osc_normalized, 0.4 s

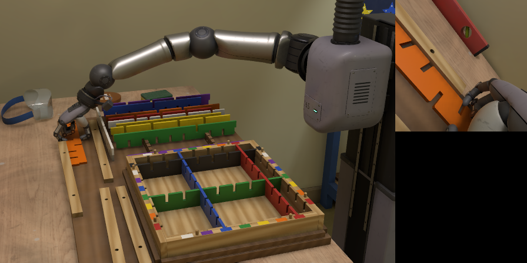R 694 -288 16, -1 0 -100, 100 2 -1, 21, tips 14 16 90, 14 62 91, 5 37 55, -8 35 49. Base. Camera 751 1098 636, -26 -88 -40, -96 29 0

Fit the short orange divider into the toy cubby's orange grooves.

[0.000, -0.001, 0.083, 0.000, 0.000, 0.000, 0.58, -0.007, -0.011, 0.003, -0.004, 0.006, 0.000, 0.000, 0.000, 0.000, 0.000, 0.006, -0.003, 0.000, 0.000, 0.000]
